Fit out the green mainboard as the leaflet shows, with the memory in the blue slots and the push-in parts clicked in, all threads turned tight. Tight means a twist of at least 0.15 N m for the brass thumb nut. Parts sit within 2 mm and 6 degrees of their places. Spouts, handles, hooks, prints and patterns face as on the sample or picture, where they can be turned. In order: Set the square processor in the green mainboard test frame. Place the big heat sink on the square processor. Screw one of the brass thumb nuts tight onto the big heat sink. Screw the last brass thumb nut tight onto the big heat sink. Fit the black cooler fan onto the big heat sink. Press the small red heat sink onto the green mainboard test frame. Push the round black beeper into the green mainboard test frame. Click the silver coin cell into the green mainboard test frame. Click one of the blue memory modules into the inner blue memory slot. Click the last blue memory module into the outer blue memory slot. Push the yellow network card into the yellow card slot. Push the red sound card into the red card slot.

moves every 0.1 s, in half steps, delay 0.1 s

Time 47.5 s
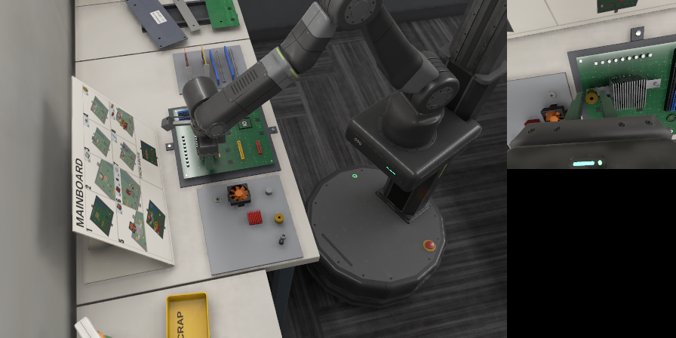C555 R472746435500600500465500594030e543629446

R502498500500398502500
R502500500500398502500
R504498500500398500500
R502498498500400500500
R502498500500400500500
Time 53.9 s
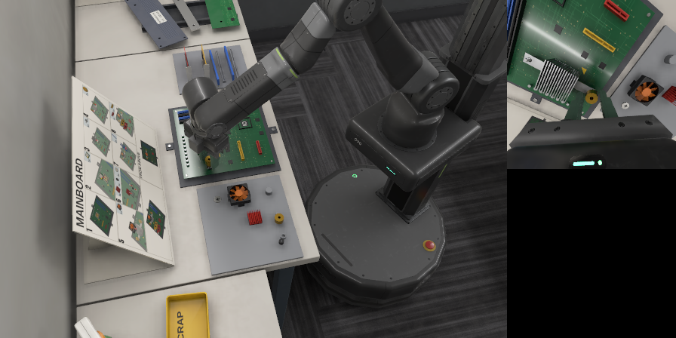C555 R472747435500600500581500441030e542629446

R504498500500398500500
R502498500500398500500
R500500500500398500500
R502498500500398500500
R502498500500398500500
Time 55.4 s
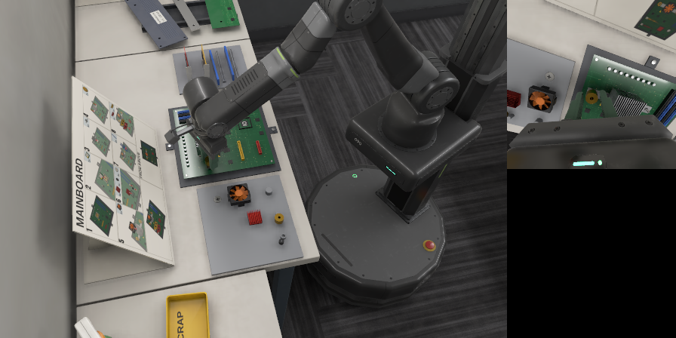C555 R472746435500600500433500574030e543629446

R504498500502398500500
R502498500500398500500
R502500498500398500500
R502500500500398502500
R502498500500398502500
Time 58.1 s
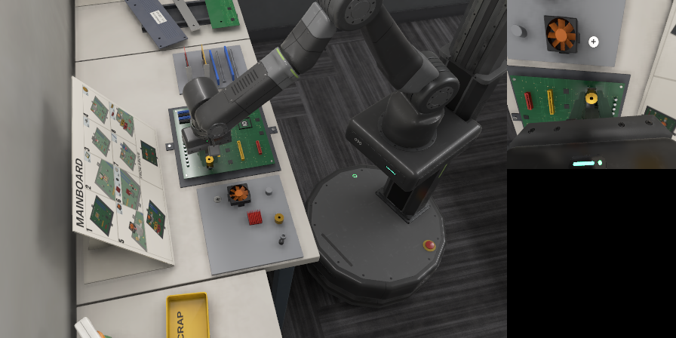C555 R472747435500600500404500472020e543629446

R502500498500602500500
R502500498498604500500
R502500498498604500500
R502500498500602500500
R502500498500602500500
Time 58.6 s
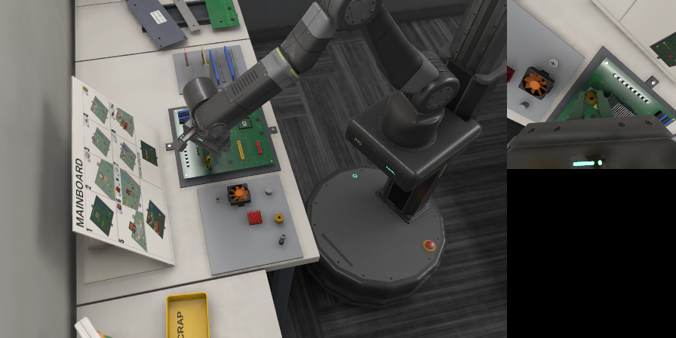C555 R472747435500600500423500564020e543629446

R502500498500604500500
R502500498500604500500
R502500498498602500500
R502500498500602500500
R502500498500602500500
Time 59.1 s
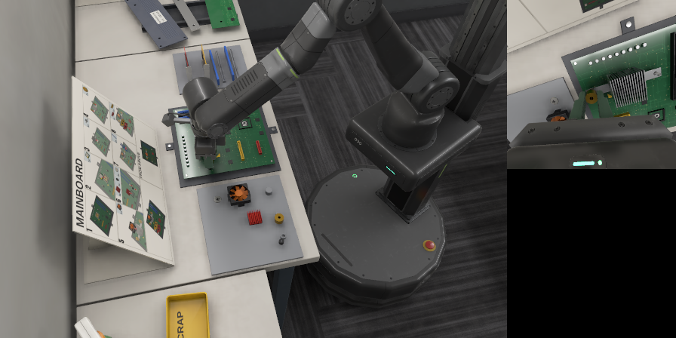C555 R472747435500600500511500599020e543629446

R502500498500602500500
R502500500500602502500
R502500500500602502500
R502500500500602500500
R502500500500602500500
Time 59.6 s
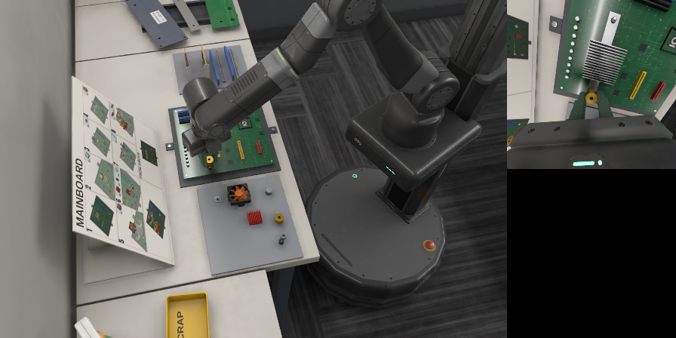C555 R472747435500600500589500546020e543629446

R502500498500602500500
R502500498500602500500
R502500498500602500500
R502500500500602500500
R502500500500602500500
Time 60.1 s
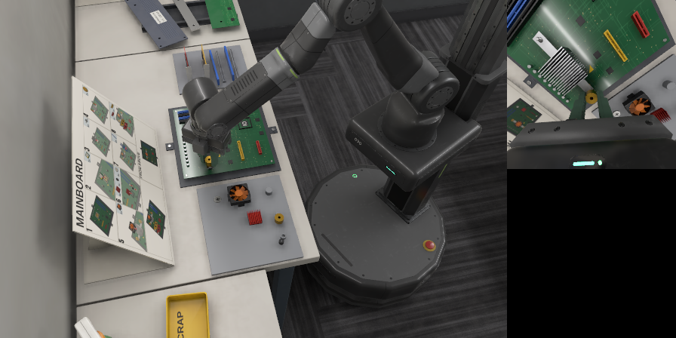C555 R472747435500600500588500452020e542629446

R502500500500580500500
R502500500500538500500
hold
hold
R502500498500500500510
hold
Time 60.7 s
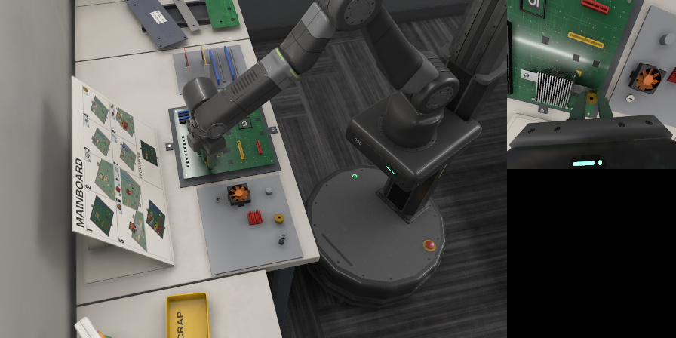C555 R472747435500600500557500418020e542629446

hold
hold
R502498500500492502500
R504496502500456502500
R504496500500418500500
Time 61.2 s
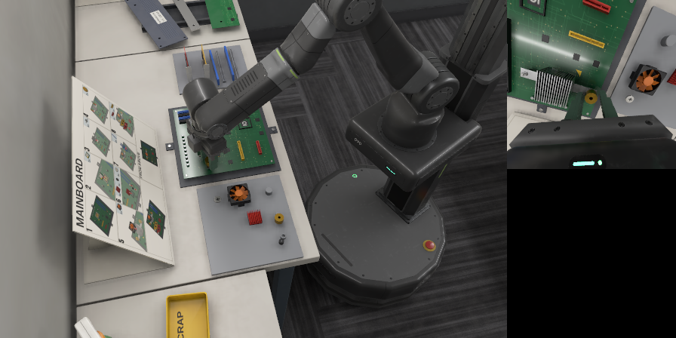C555 R472747435500600500563500422030e542629446

R502498500500402500500
R500500500500398500500
R502498500500398500500
R502498500500398500500
R502498500500398500500
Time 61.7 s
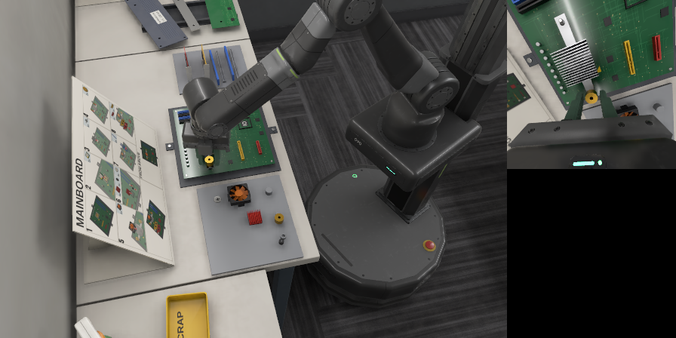C555 R472747435500600500600500505030e543629446

R502498500500398500500
R502498500500398500500
R502498500500398500500
R502500500500398500500
R502500500500398500500
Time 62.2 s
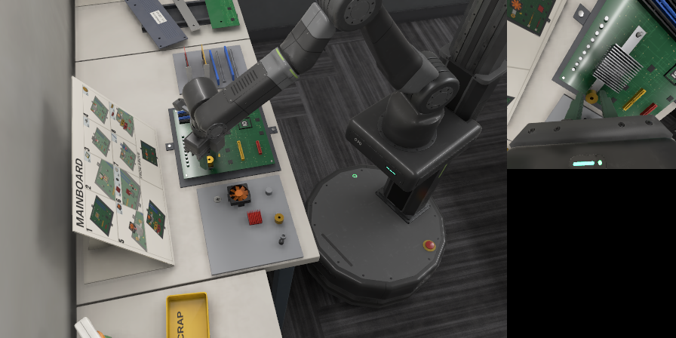C555 R472747435500600500551500586030e542629446

R502498500500398502500
R504498500500398502500
R504498500500398500500
R502498500500398500500
R500498500500398500500
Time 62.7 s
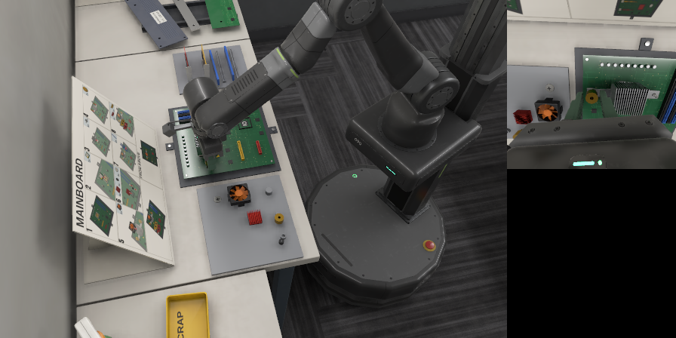C555 R472747435500600499448500586030e543629446

R502498500502398500500
R502498500502400502500
R502498500500400500500
R502498500500398500500
R502500500500398500500
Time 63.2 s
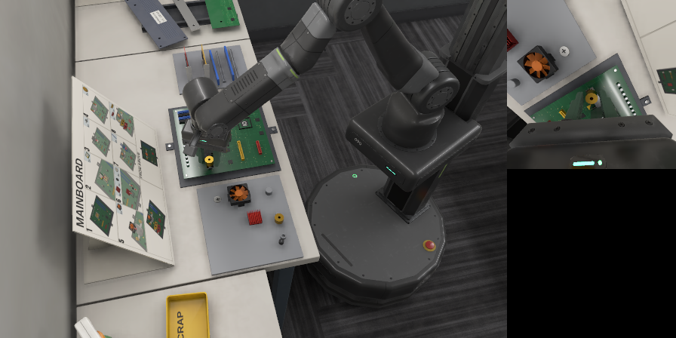C555 R472747435500600500401500515030e543629446

R504498500500398500500
R502498500500398500500
R502498500500398500500
R502498500500398502500
R502498500500398502500
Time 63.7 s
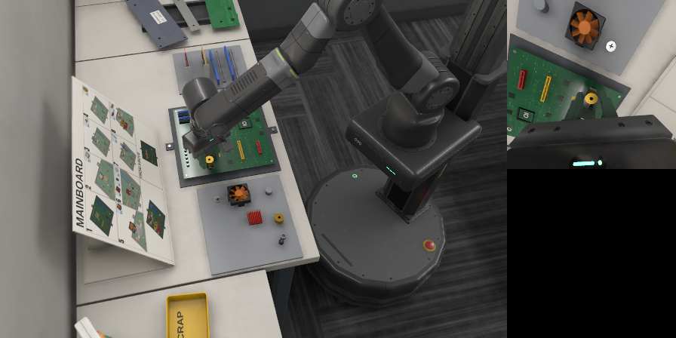C555 R472747435500600500433500426030e542629446

R502498500500406500500
R502500498500442500500
R502500500500480500500
R502498500
R502498500500500500484
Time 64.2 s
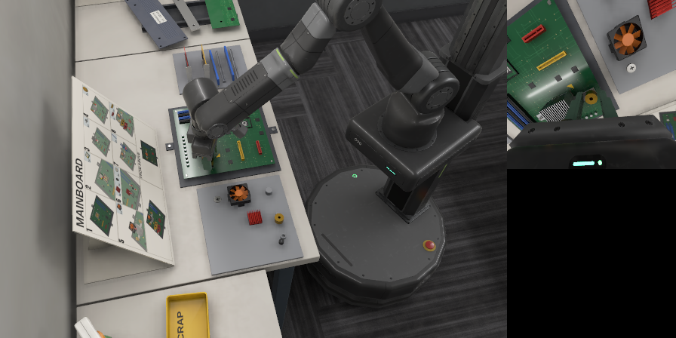C555 R472747435500600500482500402030e542629446

hold
hold
hold
hold
hold
R502498500500508500500
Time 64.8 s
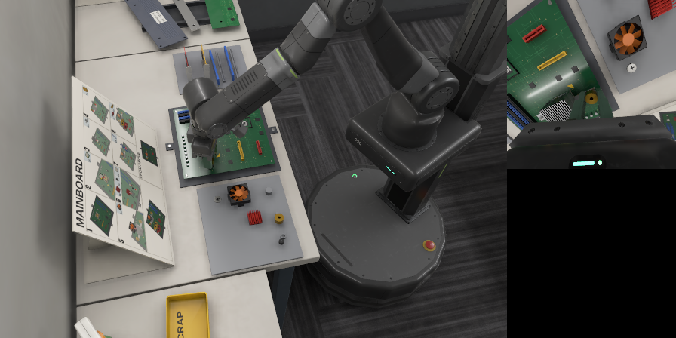C555 R472747435500600500482500402021e542629446

R502498500500546500490
R502498500500588500500
R502498498500604500500
R502498498500608500500
R502498498500608500500
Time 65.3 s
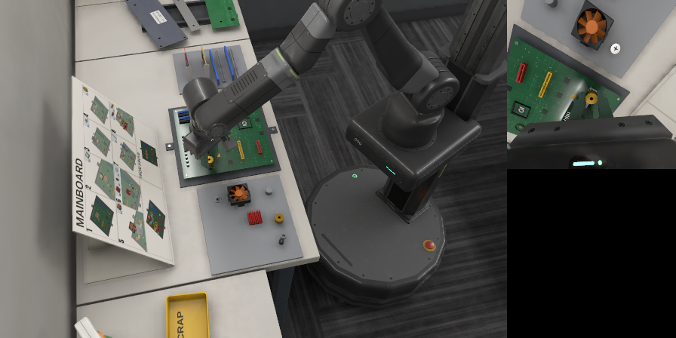C555 R472747435500600500426500433020e542629446

R502498500500608500500
R502498500500608500500
R502498500500608500500
R502498498500608500500
R502498498500608500500
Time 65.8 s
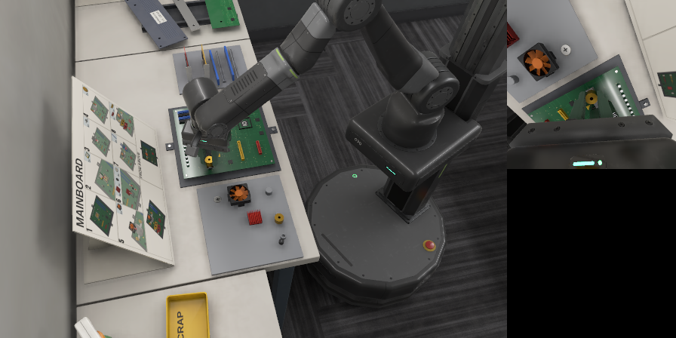C555 R472747435500600500408500540020e542629446

R502498498500608500500
R502498500500608500500
R502498500500608500500
R502498500500608500500
R502498498500608500500
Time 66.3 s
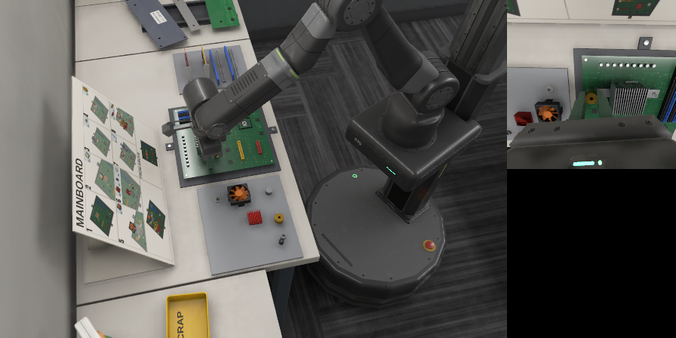C555 R472747435500600500478500598020e542629446

R502498498500608500500
R502498498500606500500
R502498498500606500500
R502498498500608500500
R502498500500602500500
